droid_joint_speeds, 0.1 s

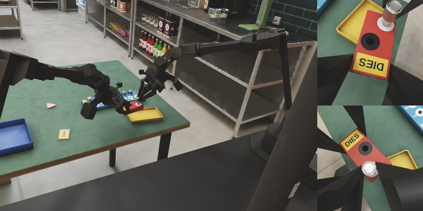R joints 42 23 88 23 46 135, 423 -70 931, 12 48 -87, 96 -27 -1, 17. L joints 47 31 84 33 35 127, 417 1 895, 14 -60 -79, -97 -23 1, 44. Camera -365 344 1422, 73 -46 -50, -48 -87 11

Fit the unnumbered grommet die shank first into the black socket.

[0.00, -0.05, -0.04, -0.03, 0.07, 0.04, 0.89, 0.00, 0.00, 0.00, 0.00, 0.00, 0.00, 0.40]
